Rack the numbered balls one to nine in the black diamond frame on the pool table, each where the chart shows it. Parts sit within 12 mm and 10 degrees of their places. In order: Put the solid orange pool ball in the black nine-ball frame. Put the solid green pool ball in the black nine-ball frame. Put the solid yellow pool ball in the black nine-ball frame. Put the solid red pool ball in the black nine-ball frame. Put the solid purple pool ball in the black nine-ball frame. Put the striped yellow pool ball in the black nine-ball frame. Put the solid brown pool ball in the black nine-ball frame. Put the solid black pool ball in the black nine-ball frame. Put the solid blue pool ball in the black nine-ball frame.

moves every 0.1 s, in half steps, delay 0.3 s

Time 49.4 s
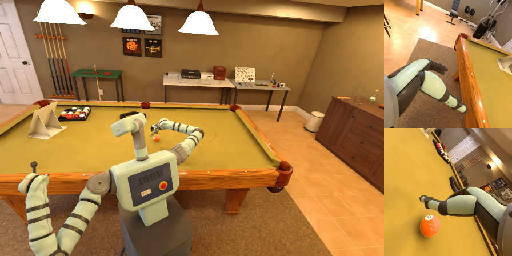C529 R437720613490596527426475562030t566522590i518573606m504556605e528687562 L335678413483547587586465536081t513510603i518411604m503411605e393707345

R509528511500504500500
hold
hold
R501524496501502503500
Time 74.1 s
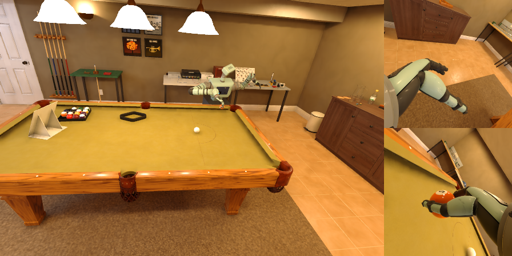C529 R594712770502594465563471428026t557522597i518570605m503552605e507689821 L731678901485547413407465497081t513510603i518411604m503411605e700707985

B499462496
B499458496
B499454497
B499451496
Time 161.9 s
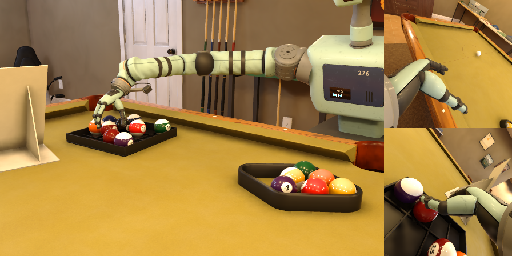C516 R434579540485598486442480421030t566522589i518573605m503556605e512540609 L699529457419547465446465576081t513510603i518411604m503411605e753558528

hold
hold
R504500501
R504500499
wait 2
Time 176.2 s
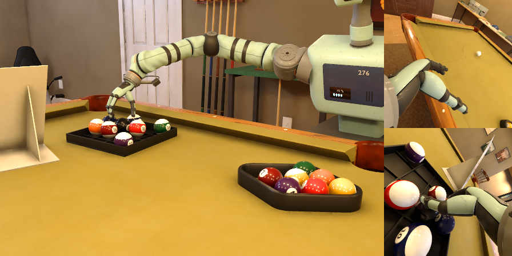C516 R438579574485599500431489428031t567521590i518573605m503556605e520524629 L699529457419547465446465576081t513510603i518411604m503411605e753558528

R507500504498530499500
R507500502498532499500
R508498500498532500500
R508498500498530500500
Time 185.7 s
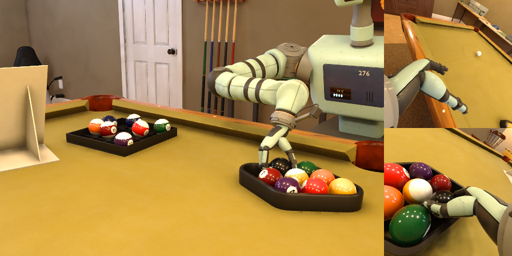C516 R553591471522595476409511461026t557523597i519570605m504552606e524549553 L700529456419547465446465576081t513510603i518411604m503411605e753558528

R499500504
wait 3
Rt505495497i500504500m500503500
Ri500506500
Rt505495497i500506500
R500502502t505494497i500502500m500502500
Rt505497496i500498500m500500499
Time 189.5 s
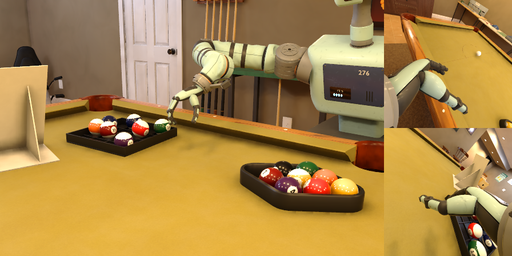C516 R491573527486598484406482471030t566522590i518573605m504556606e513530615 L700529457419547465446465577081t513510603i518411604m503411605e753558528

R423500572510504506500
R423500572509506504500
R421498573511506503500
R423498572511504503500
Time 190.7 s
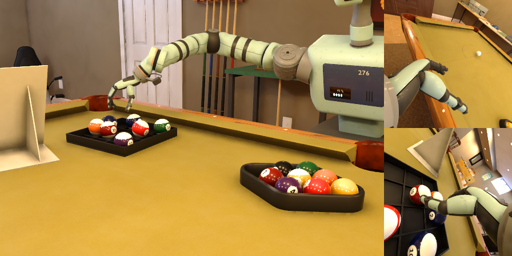C516 R437572576479597510405482476030t566522590i518573605m504556606e520522630 L699529457419547465446465577081t513510603i518411604m503411605e753558528

R497508505502500501500
hold
R504500499
hold
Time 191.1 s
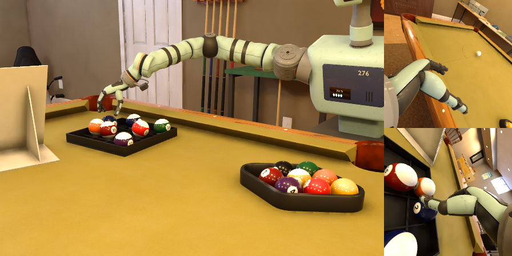C516 R428578584479597514405483476030t566522590i518573605m504556606e518526627 L699529457419547465446465576081t513510603i518411604m503411605e753558528

hold
R502502500
R503502497
hold
hold
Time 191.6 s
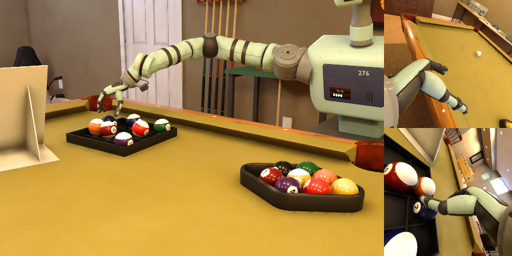C516 R428578584478596515405483475030t566522590i518573605m504556606e518526627 L699529457419547465446465576081t513510603i518411604m503411605e753558528

hold
R503524503497500503500
R501546504495500503500
R500542502
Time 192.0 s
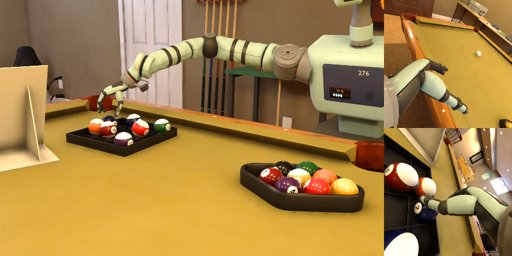C516 R428578584478596515405483475030t566522590i518573605m504556606e518526627 L699529457419547465446465576081t513510603i518411604m503411605e753558528

R500528502
R504514499
R509504496
R511500493
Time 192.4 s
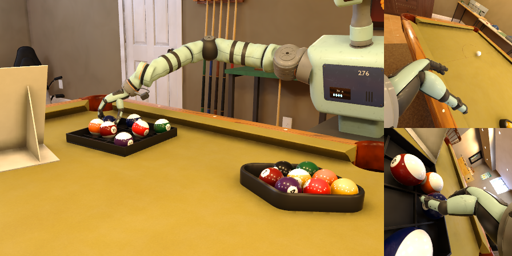C516 R428586584477597513405481476030t566522590i518573605m504556606e518528627 L699529457419547465446465576081t513510603i518411604m503411605e753558528

R511500493
R511500493
R511500495
R506508499
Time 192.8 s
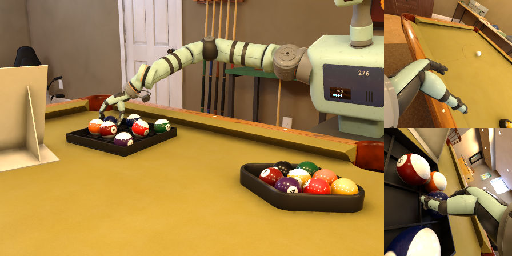C516 R429587583477596513405481476030t566522590i518573605m504556606e518529627 L699529457419547465446465576081t513510603i518411604m503411605e753558528

R502514500m500500499
R501516498
R502512500i501499500
R502506500i501498500
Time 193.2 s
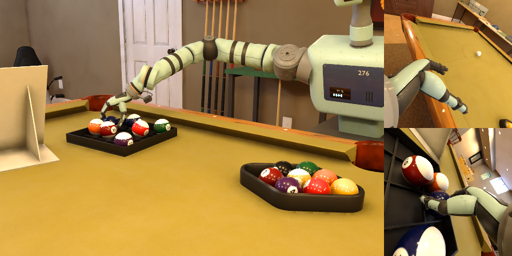C516 R431588582477596513405481476030t566522590i517573605m504556606e518528627 L699529457419547465446465576081t513510603i518411604m503411605e753558528

hold
Ri501497500m500499500
Ri500498500
Rm500498500
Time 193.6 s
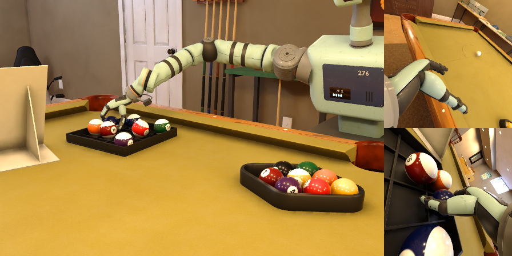C516 R430590582477597513405481476030t566522590i518574605m503556605e517530627 L699529457419547465446465576081t513510603i518411604m503411605e753558528

Ri498499501
Rm500498501
Ri498501500
Rm500499500
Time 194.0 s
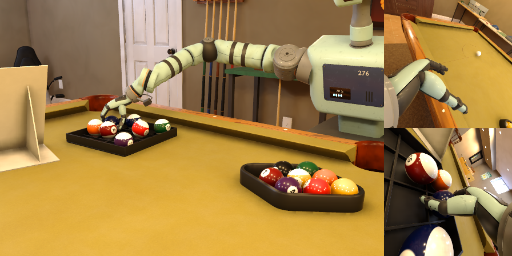C516 R430590582477597513405481476030t566522590i518572605m503555605e517530626 L699529457419547465446465576081t513510603i518411604m503411605e753558528

Ri501503499m500500499
Ri502503499m500503499
Ri503502499
Rt492505505i501495500m500499500
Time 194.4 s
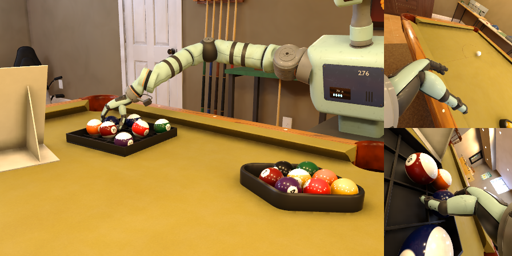C516 R430590582477597513405481476030t566522590i516573605m503555606e517530626 L699529457419547465446465576081t513510603i518411604m503411605e753558528

R502500501i501494500m500497500
Rt492505504i500494500
Rt492506503i500494500
Rt491508503
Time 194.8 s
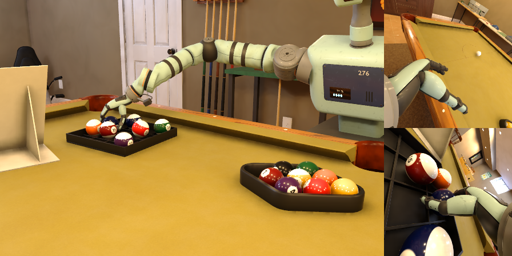C516 R430590582477597513405481476031t565522591i518575605m503557605e517530626 L699529457419547465446465576081t513510603i518411604m503411605e753558528

Rt491507503
Rt492508502
hold
Rt496509500m501497499
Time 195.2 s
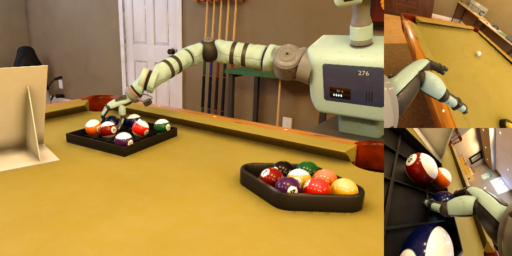C516 R431590582477597513405481476026t557525596i518571605m503556606e517530627 L699529457419547465446465576081t513510603i518411604m503411605e753558528

Rt499509498i500495500m501496499
hold
hold
hold
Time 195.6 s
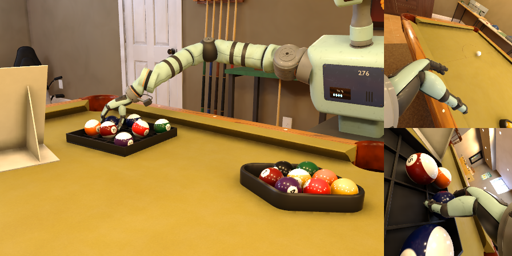C516 R431590582477596513405481476027t556525597i518572605m503556606e517530627 L699529457419547465446465576081t513510603i518411604m503411605e753558528

hold
R502498501
Rt495506501
R502498501t494506501
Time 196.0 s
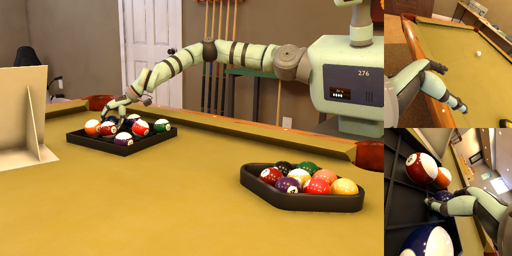C516 R430590582477596513405481476024t559527595i518572605m503555606e518530627 L699529457419547465446465576081t513510603i518411604m503411605e753558528

hold
Rt494506501
hold
R502498501
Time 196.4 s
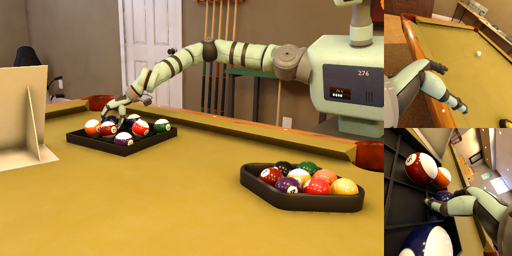C516 R430590582477596513405481476024t558527595i518572605m503555606e518529627 L699529457419547465446465576081t513510603i518411604m503411605e753558528

R502496501
R502494500
R502492500
R502482501
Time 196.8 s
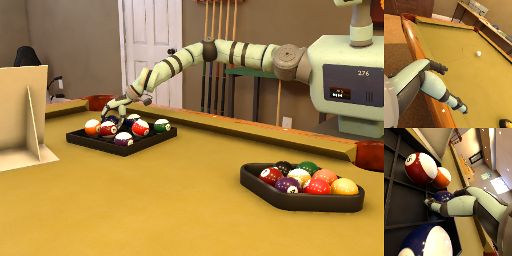C516 R430590582477596513405481476025t557526595i518571605m503555606e518529627 L699529457419547465446465576081t513510603i518411604m503411605e753558528

R504468499
R505446497500498502500
R511434493500496502500
R530436472500488500500
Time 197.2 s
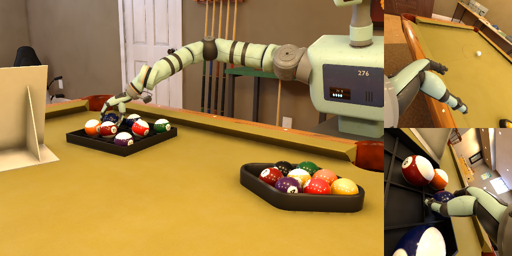C516 R430587582477596513405481476025t557526595i518571605m503555606e518528627 L699529457419547465446465576081t513510603i518411604m503411605e753558528

R551448449500480500500
R565468435500478500500
R571486427500476500500
R572498425502476501500
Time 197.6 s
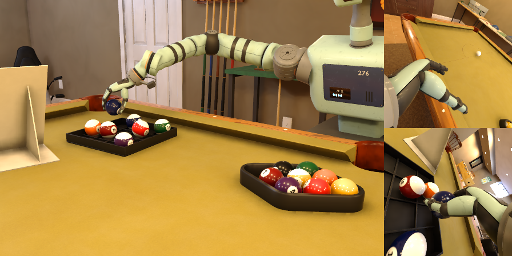C516 R435574577476596512407480469025t557526595i518571605m503555606e520523629 L699528457419547465446465576081t513510603i518411604m503411605e753558528

R572502425502476500500
R574502424500476500500
R574502424500478500500
R574502424500478500500
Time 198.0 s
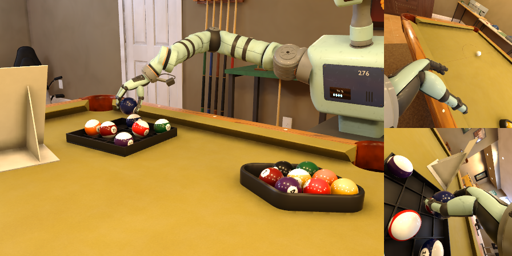C516 R450570561472596509414480453025t557526595i518571605m503555606e521520631 L699529457419547465446465576081t513510603i518411604m503411605e753558528

R574502424500476500500e485508471
R573502427502476500500e482514469
R573500427502476500500e482520461
R571502427500478500500e479518458
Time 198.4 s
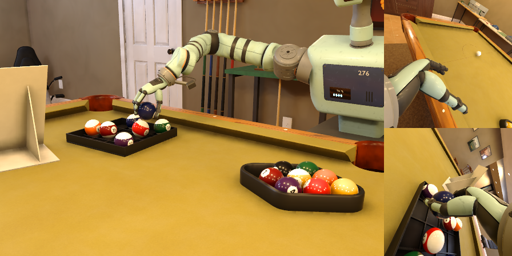C516 R466571544471596504424480439025t557526595i518571605m503555606e519523628 L699529457419547465446465576081t513510603i518411604m503411605e753558528

R570502425500478500500e480524453
R572500425500476500500e481524449
R573500427500476500500
R573500427500478500500
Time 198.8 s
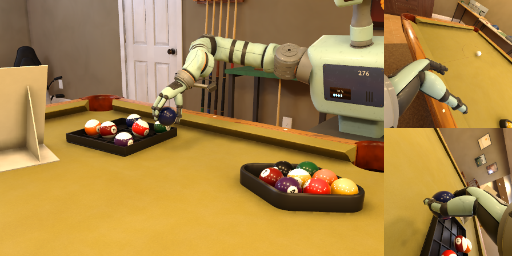C516 R481571527470595501436480426025t557526595i518571605m503555606e515526620 L699529457419547465446465576081t513510603i518411604m503411605e753558528

R571500427500478502500
R571502427502476501500
R571502427502476500500
R571500427500478500500
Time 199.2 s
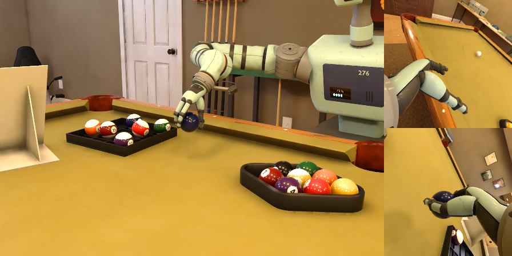C516 R497571510470595496450481416025t557526595i518571605m503555606e511532607 L700529456419547465446465576081t513510603i518411604m503411605e753558528

R571500427500478500500
R571500427500478500500e510508421
R571500429500478500500
R570504432500478500500
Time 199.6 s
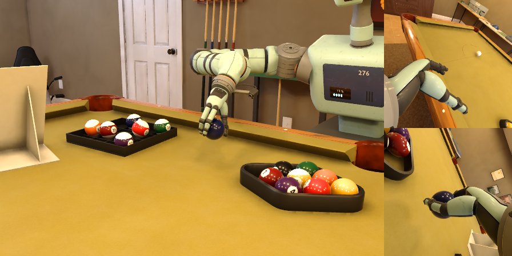C516 R513571493470595493465482408025t557526595i518571605m503555606e510537591 L700529456419547465446465576081t513510603i518411604m503411605e753558528

R566510435500478500500
R553518446500484500500
R538524462498490500500
R521516483498494500500
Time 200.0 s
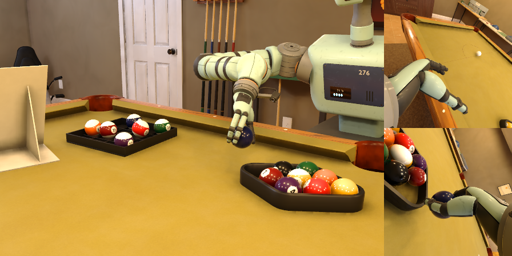C516 R528572477471595489481483403025t557526595i518571605m503555606e513540574 L700529456419547465446465576081t513510603i518411604m503411605e753558528

hold
hold
R499500502
R499504502
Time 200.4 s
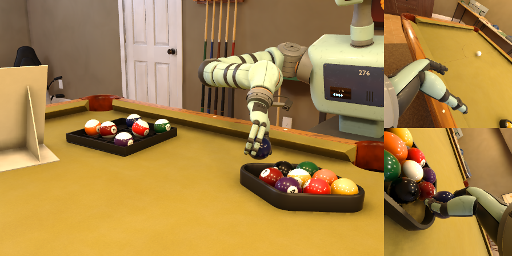C516 R535576469472595487488484402025t557526595i518571605m503555606e517543564 L700529456419547465446465576081t513510603i518411604m503411605e753558528

R501526504504500499500
R501546504508500498500
R501546504
R501534504
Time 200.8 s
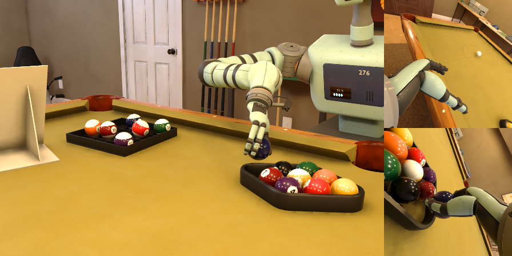C516 R535577469472595488488484402025t557526595i518571605m503555606e517544564 L700529456419547465446465576081t513510603i518411604m503411605e753558528

R501518504
R499506502
Rt498507499m500498499
hold
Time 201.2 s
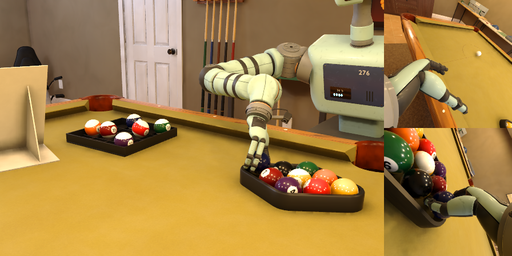C516 R535585470472596491488487402025t557526595i518571605m503555606e518548564 L700529456419547465446465576081t513510603i518411604m503411605e753558528

Rt505496497i500502500m500500499
Ri500503500
Rt505495497i500504500
Rt505494497i500502500
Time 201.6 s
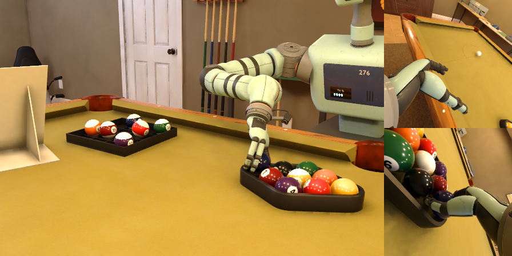C516 R535585469472596490488487402024t559527594i518571605m503555606e518549564 L700529456419547465446465576081t513510603i518411604m503411605e753558528

Rt505496496i500499500
Rt505498496
Rt506500496i500498500
Rt506503495m500500499
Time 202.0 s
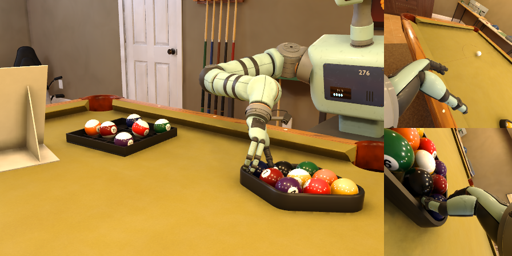C516 R535586470472596490488487402032t565520591i518575605m503555605e518549564 L700529456419547465446465576081t513510603i518411604m503411605e753558528

Rt505506495
Rt504506496
R502502501500502500500t501505499
Rt498504501
